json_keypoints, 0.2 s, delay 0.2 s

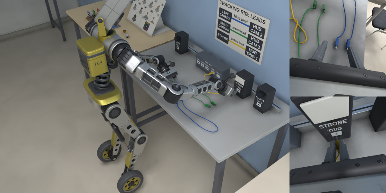R 600 -469 56, 78 0 -63, 1 -100 1, 10. L 328 -261 61, 8 -79 -61, -100 -10 0, 54. Base. Camera -527 -1461 1226, 36 68 -64, 86 -51 -6
{"right": {"points": [506.3, -469.3, 131.1, 599.8, -454.2, 55.9, 600.0, -484.4, 56.1]}, "left": {"points": [318.8, -166.5, 134.4, 291.4, -264.5, 60.8, 365.0, -257.1, 60.7]}, "base": [0.0, 0.0, 0.000]}

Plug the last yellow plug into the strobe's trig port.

{"right": {"points": [515.6, -468.7, 131.8, 609.2, -458.8, 56.8, 609.3, -478.8, 56.9]}}
